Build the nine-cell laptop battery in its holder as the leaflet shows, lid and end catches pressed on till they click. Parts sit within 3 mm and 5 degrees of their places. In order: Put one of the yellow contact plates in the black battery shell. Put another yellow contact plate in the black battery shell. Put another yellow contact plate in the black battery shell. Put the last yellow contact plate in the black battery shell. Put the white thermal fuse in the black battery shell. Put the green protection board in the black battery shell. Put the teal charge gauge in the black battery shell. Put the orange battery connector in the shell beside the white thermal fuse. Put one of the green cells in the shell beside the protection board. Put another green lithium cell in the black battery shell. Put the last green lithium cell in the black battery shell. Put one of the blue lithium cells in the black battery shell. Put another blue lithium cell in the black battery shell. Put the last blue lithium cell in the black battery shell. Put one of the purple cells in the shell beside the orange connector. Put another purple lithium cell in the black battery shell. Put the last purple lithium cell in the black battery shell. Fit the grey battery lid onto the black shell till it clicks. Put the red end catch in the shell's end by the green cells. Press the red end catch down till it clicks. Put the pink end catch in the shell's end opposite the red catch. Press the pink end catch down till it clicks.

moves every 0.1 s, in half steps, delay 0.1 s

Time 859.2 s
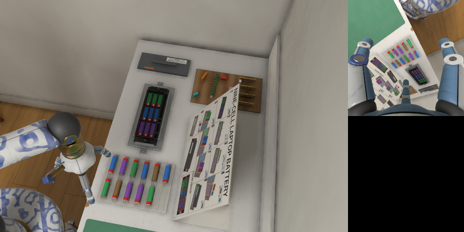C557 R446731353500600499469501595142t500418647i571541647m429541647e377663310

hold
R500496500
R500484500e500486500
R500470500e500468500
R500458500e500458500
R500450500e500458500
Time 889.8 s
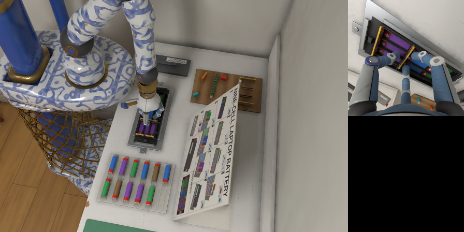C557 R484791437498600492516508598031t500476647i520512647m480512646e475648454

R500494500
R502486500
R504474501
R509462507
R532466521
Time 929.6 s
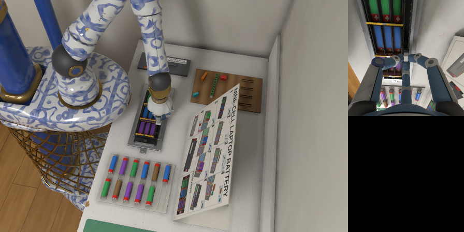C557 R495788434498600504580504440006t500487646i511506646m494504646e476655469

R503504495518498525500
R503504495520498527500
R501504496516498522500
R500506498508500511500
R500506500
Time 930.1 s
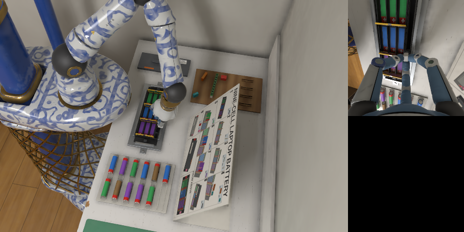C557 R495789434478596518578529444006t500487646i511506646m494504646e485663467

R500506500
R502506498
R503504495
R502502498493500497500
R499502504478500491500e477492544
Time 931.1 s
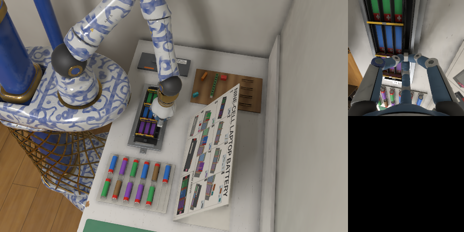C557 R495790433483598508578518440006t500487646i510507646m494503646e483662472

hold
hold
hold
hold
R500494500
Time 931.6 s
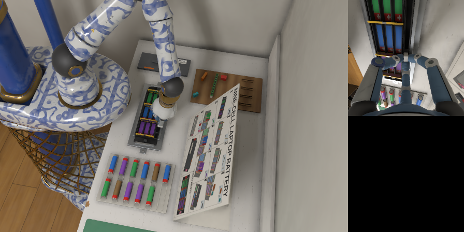C557 R495790434482598508578519441006t500487646i510506646m494503646e483663472

R500488500
R498488500
R498490500
hold
hold
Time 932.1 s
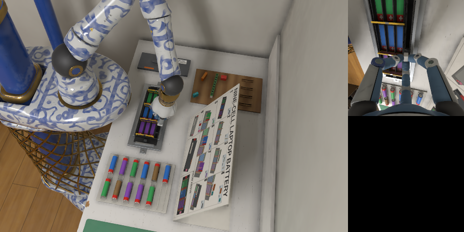C557 R495788434483598508578519441006t500487646i510507646m494504646e482661472

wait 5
R500502498508498499500
R499504496522498497500
R499506496524498496500
R500506498
R500506500
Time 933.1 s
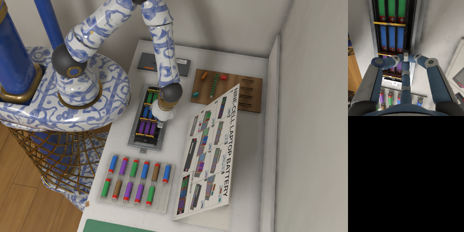C557 R495789433484597519579524444006t500487646i510507646m494504646e484661464

R500506500i497495498
R502506498
R501504496
R502502500493500497500
R499502504478502491500
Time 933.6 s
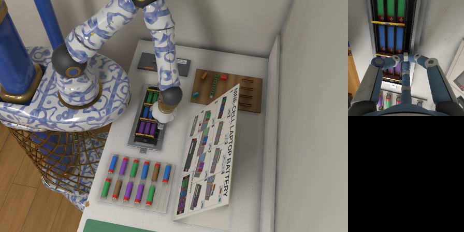C557 R495790433484597520579525445006t500487646i511506646m494504646e486662463

R497502507474502488500e469484547
R497500507480502487500i495495497
R497500505486500486500
R497500505488500486500
R496500503490500489500
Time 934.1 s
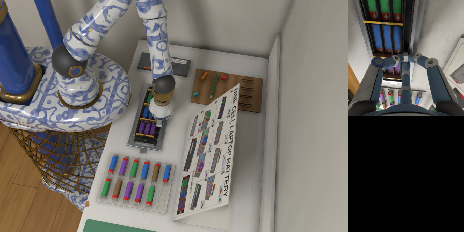C557 R495791434495600503580506441006t500487646i510506646m494503646e479658470

R498500500495500495500
R500500500498500498500
hold
hold
Rt500502500i498498499m501500500
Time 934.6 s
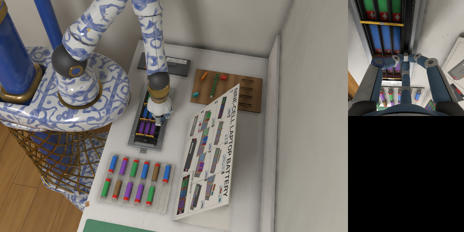C557 R495791434500600498581499441006t500487646i510506646m494503646e477656470

R500500500t500499500i499500500m500499500
Ri501500500m499500500
Rt500499500i502501500m498501500
R500498500t500498500i502501500m498502500
R500496500t500497500i503501500m497502500
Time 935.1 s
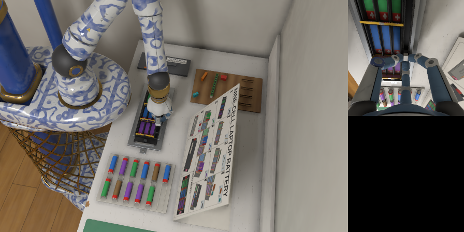C557 R495791434500600498581499441008t500485646i512507647m493504646e477656470

R500490500t500494500i505503500m491506500
R500484500t500496500m491505500
R503474504i504502500m493504501
R512468510500498500500m496502501
R537476531500492500500
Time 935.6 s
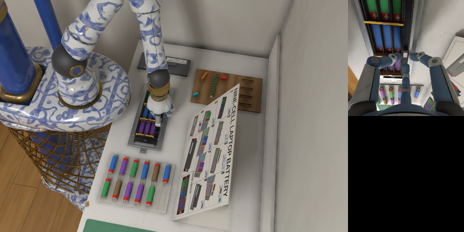C557 R495787434500600498581499441023t500480646i517510647m484509646e474654471

R563490551500488502500
R585496568500484502500e503534558
R599498578500482500500e507542560
R602500583500482500500e512544551
R604500583502480498500e518546540
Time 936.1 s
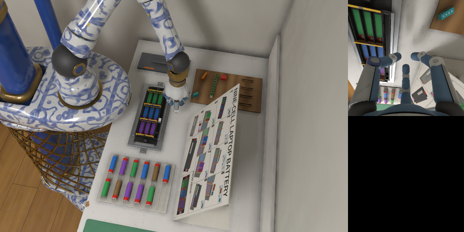C557 R513784449499600498587500451025t500480646i518510647m482510647e472659484

R604500583502480498500e523550533
R604502583502482498500e528554526
R602510581502482498500e533558517
R594514572502482498500e538562510
R571516554504486499500e531552503
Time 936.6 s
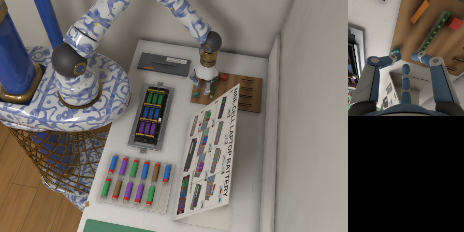C557 R541785471499600497594500467025t500480646i518511647m482510647e479674493

R544516536504492497500
R523512515502496498500
R509506505
hold
hold
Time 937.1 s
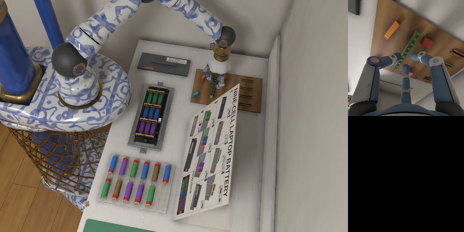C557 R552788480499600498597500474025t500480646i518511647m482510647e484684494

hold
hold
hold
R500504502
R501510504
R501518504
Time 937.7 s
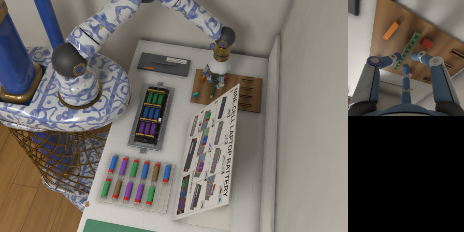C557 R553789480499600498597500474025t500480646i518511647m482510647e484684494

R500522502
R500518500
R500510500
R498504500
hold
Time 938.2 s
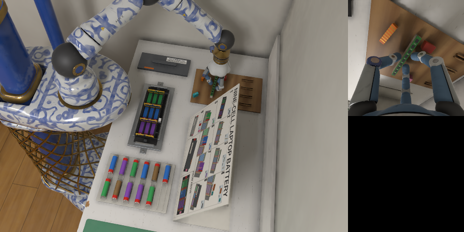C557 R553793481499600498597500474025t500480646i518511647m482510647e485686494

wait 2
Rt500504500i496497500m505498500
hold
Rt500504500i496498500m505497500
Rt500504500i495498500m504497500
Rt500501500i498499500m501499500
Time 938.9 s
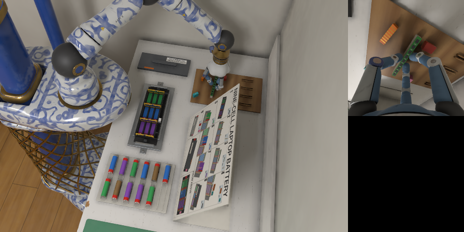C557 R552793481499600498597500474017t500483646i515508647m486508647e485686494

Rt500503498i496497497m504497497
Rt500504498i496497497m505496496
Rt500505498i496497498m506496497
Rm504497499
Rt500505498i498497499m502497499
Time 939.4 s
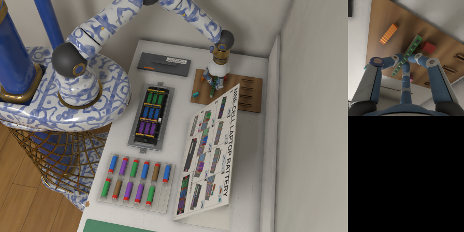C557 R552793481499600498597500474012t500484646i511507645m490507645e485686494

hold
hold
R500492500
R500482500
R493466497
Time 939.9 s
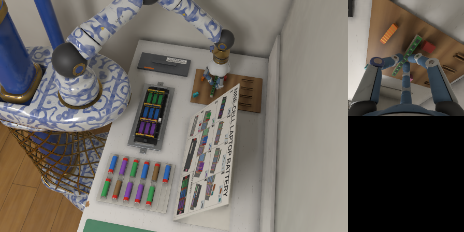C557 R553792481500600498597500474011t500484646i511507646m490507646e485686494

R480454489502498502500
R452458475503498506500i499496499m501496499
R423472459504496510500e470446492
R401486449504494514500
R390496442502494516500i496498498m504497498
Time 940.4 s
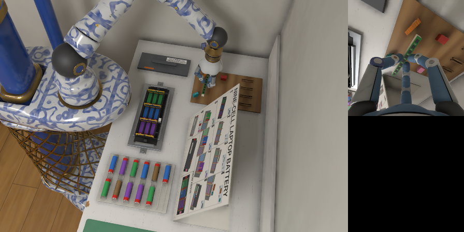C557 R540783474495600501597505476011t500484646i511507646m490507646e480675492

R385502441502494516500
R385504441504494515500e484460474
R390510442504496515500e492472473
R398516445504496515500i498497498e500480474
R422516457502496512500
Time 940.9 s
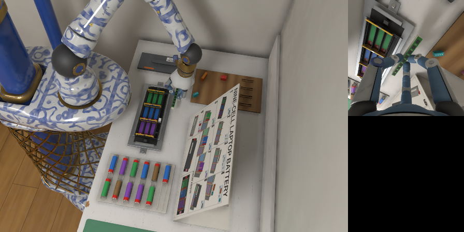C557 R509784459482598505597518481010t500484646i509507645m491507646e474662485

R451516473501498508500i499496499m502496498
R476512488
R493506495
Ri497498498m502497498
R500502500
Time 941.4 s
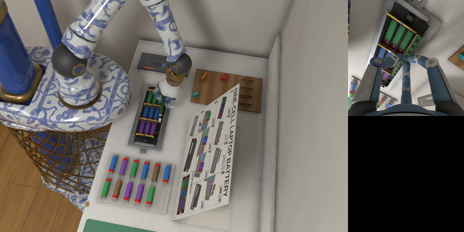C557 R500787454478597506596523483010t500484646i510507645m491507645e475661482

hold
hold
Ri499497500
hold
hold
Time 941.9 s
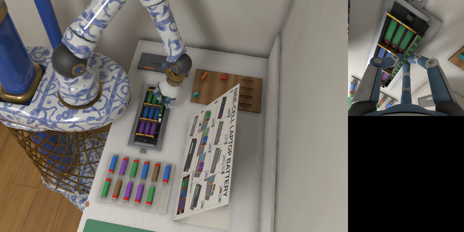C557 R500787454478597506596523483010t500484646i509507645m491507645e476661482

R500502500500498502500
R500506500499496504500
R502510500499496504500
R502510500499498504500
R500506498i498496498m502497499
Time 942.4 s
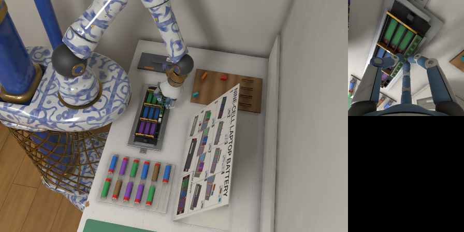C557 R500789454475597504596525485010t500484646i509507646m491507645e477663483

R502504498
R504502497500500498500
R502502498497500492500i498498498
R496504501494500487500
R494502503495500483500
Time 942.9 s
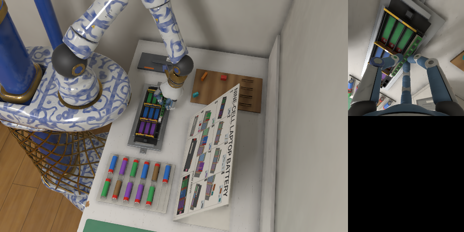C557 R500790453478597503596522485009t500484646i509507645m491507645e478664483

R494500501495500479500
R494500501497500478500
R494500503497500480500
R496500501498500488500
Ri499497499
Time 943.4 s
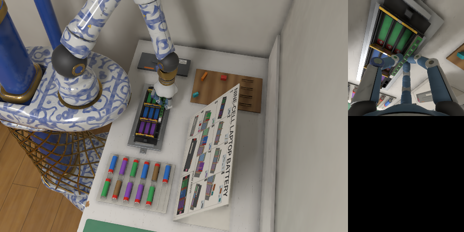C557 R499791454496600499599504484009t500484646i509507645m491507645e472657480

hold
hold
Rt500502499i500498500m501498499
Rt500501500i500499500m500499500
Rt500499500i501501500m499500500
Rt500499500i501501500m498501500
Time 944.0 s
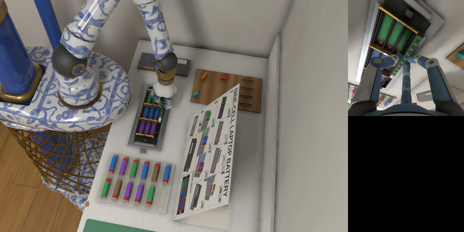C557 R499791454496600499599504484010t500484647i509507645m491507645e472656480

R500498500t500498500i502501500m498501500
R500496500t500497500i503501500m497502500
R500490500t500496500i503502500m497502500
R500484500t500498500i505502501m494502501
R502472500498504500500i505502501m495502501e476490512
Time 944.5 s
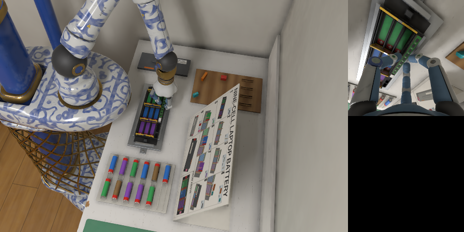C557 R499790454496600499599504484018t500480647i512509645m488509645e471656480

R507464503498510500500i504501501m496501501e469490519
R522472513500532500500e480502527
R542488522500556498500i502500501
R557496529498574498500m499500500
R564500533498584498500
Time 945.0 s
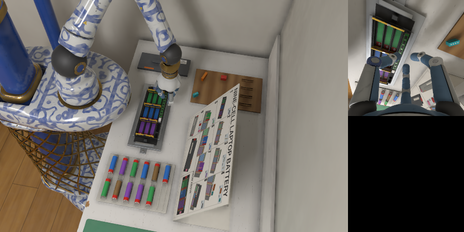C557 R504783456497600499592503461025t500479647i517510646m483510646e466656486

R564502534498590498500e510554553
R566504534497590496500e510558551
R564508534497588496500e513556543
R560514531499582496500e517554532
R544518523499562496500e516544522
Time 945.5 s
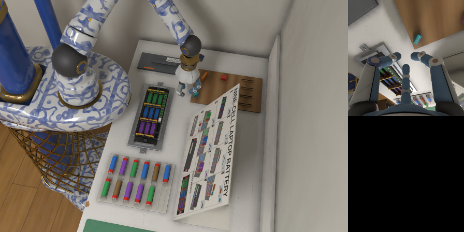C557 R522784466497600498534499406026t500479647i518510647m482510646e469670499

R526516514499538496500e510530513
R513510506502518498500
R504506501
hold
hold
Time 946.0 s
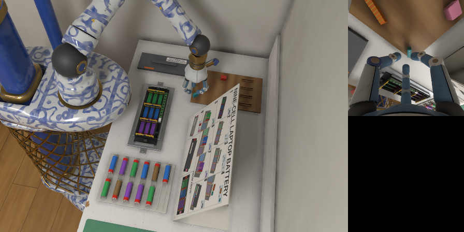C557 R529788469499600498502498400026t500479647i518510647m482510646e472678503

hold
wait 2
R501500496
R503500493
R505504491
R505506491
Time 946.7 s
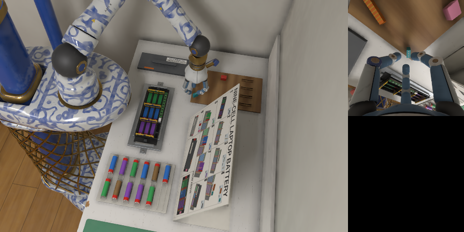C557 R529788469499600499502499400026t500479647i518510647m482510646e472677502

R503512495
R502516498
R502516500
R500514500
R500510500500502498500
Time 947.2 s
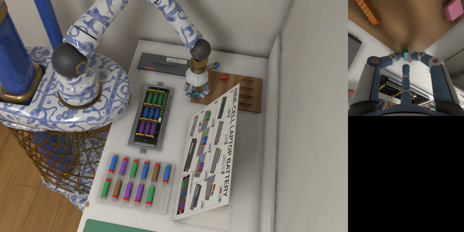C557 R530791467499600499503499400026t500479647i518510647m482510646e474680502

hold
R500500500500500500500
hold
hold
Rt500506500i495497500m504498500
hold
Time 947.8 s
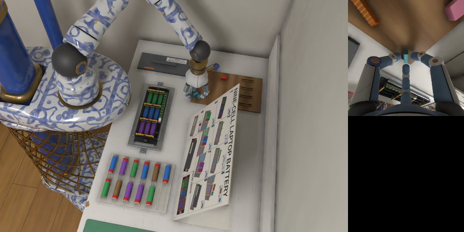C557 R530793467499600498502498400025t500479647i518510647m482510646e475680502

Rt500506500i495497500m504498500
Rt500506500i495497500m504497500
Rt500506500i495497500m504498500
Rt500501500i499499500m504497500
Rt500503498i497498498m502499499
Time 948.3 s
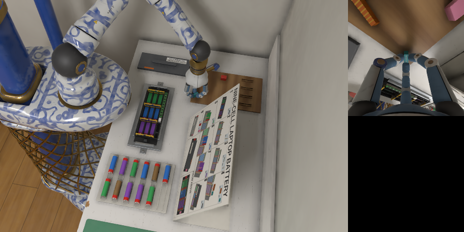C557 R530792467499600498502498400011t500488648i512507648m488507647e475680502

Rt500506497i493496496m505497497
hold
hold
R500492500i494495497
R498482498
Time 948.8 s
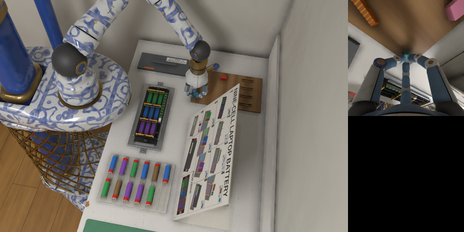C557 R530792467499600498502498400010t500488647i511507647m488507647e475680502

R493466493500496500500
R487456480500490502500
R466462453503478506500e496460474
R445474424507464507500e507456456
R430486404509454507500
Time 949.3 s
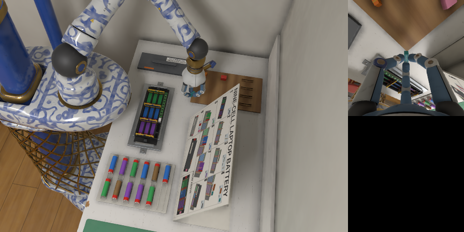C557 R525784460497600500514500401010t500488647i511507647m489507646e472673498

R422496393509448509500
R420502387511446508500
R420504387513446506500e537478411
R420510391513448506500e539490411
R428516400511452506500e539498411
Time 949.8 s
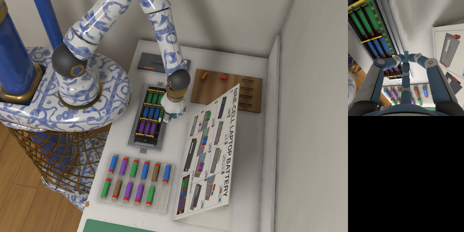C557 R503783431490599509559513420010t500488647i511507647m489507646e480662477

R446518424509464505500e532504430
R466516451505476503500
R482510478502488502500
R495506493
hold
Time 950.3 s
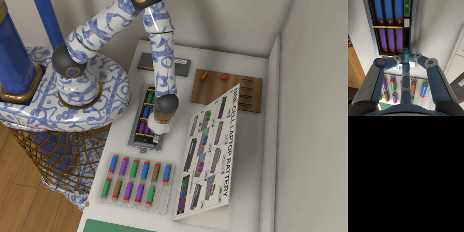C557 R492787417484598512576520438010t500488647i511507647m489507646e487662460

hold
hold
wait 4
R498502502i495494497m505498498
R496506503
R496508503500498498500
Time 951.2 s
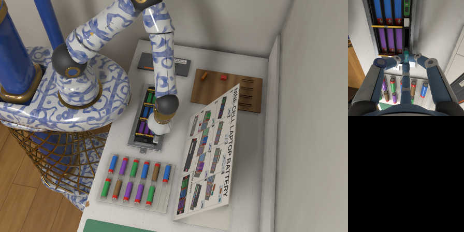C557 R492787417484598512575520437010t500488647i511507647m489507646e487663460

R498508500
R500506500
R502504498
R502502498500500498500
R500502500491502493500
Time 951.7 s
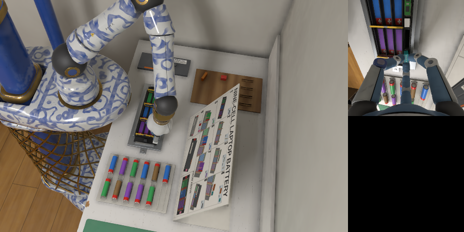C557 R492789417485598512576519438010t500488647i512506647m489507646e488664459

R499504504484502486500
R497506507483500482500
R495504505485500480500
R494502501490500487500
hold
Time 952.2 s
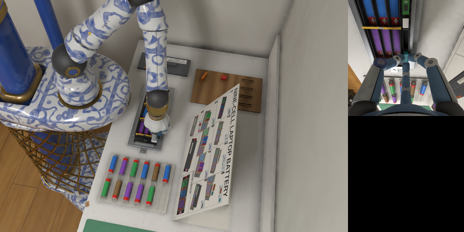C557 R491790418497600500577502436010t500488647i512506647m489506646e483658459

hold
hold
R500500500t500504498i495497497m503498498
R500502500t500501499i498499499m501499499
R500500500t500499500i501500500m499500500
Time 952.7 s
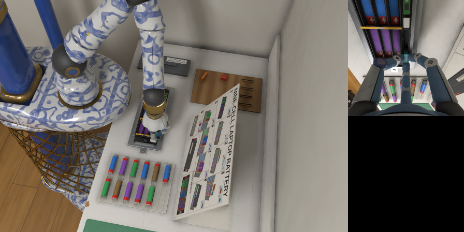C557 R491791418499600498577499436010t500488647i512507647m489507646e482657459

Rt500499500i501500500m499501500
R500498500t500498500i502501500m498501500
R500496500t500498500i502501500m498502500
R500490500t500494500i505502500m495503500
R500484502t500492499i506503499m494504500
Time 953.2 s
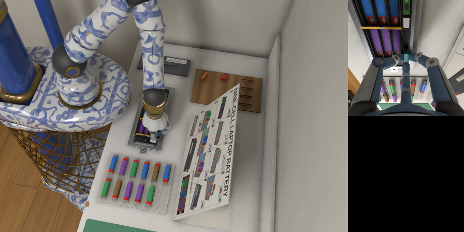C557 R491790418499600498577500436015t500485647i514508648m487508646e482657459

R503472504m495502500
R508464511i502502499
R522472537500498500500t500499500e475490544
R538486563500496500500e479502560
R551494583500494500500t500501500e482512568
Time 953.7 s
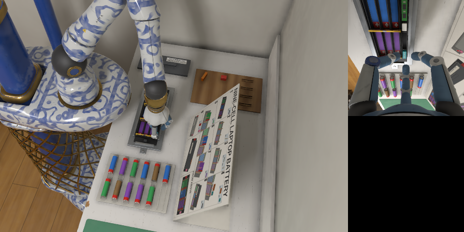C557 R494783421500600498577499437028t500477646i519511646m481511646e476653465

R559498592500494500500
R562500598500494500500
R564500599502494500500
R562500600502494500500e485528559
R562498598502494500500e487532557
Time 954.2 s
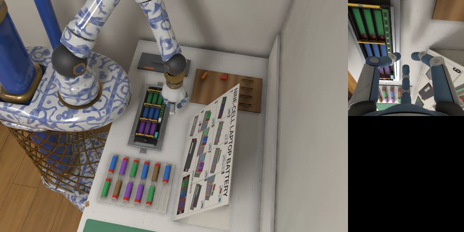C557 R510783446499600498581499441028t500478646i519511646m481511646e471658483

R564498597502494498500e490532550
R564500597502494498500
R564502597502494500500
R564504597502494500500
R561508594502494498500
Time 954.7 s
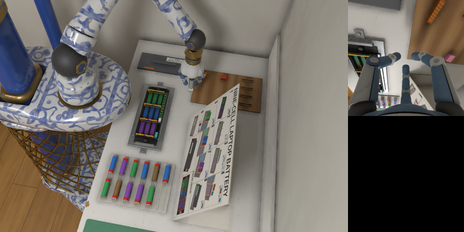C557 R527783473499600498584500446028t500478646i519511646m481511646e469668497

R556512586e513550528
R542516564502496500500
R529516540
R515510516
R505504503502500498500
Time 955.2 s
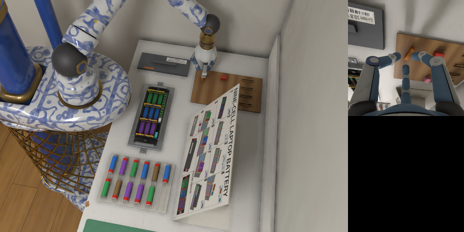C557 R540787493499600497586500449028t500478646i519511646m481511646e472680504

R500502500
hold
hold
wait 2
R503500495
R507502491
